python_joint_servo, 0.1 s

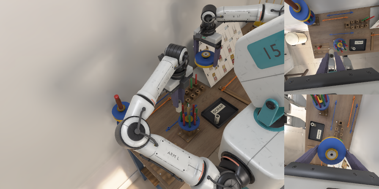R joints 130 30 -123 77 -55 89 -58, 520 -215 1036, 0 0 -100, 100 8 0, 109. L joints 131 29 -98 99 -53 97 76, 381 103 1089, 0 1 -100, 11 -99 -1, 24. Torso joints 297. Base. Camera -44 459 1806, 60 -28 -75, -59 -79 -17
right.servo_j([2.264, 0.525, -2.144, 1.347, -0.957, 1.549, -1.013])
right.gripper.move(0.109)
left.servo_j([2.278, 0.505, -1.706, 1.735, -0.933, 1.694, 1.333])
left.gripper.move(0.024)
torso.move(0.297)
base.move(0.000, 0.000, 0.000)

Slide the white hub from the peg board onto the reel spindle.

right.servo_j([2.265, 0.525, -2.143, 1.348, -0.957, 1.548, -1.012])
right.gripper.move(0.099)
left.servo_j([2.268, 0.369, -1.691, 1.630, -0.922, 1.676, 1.363])
left.gripper.move(0.000)
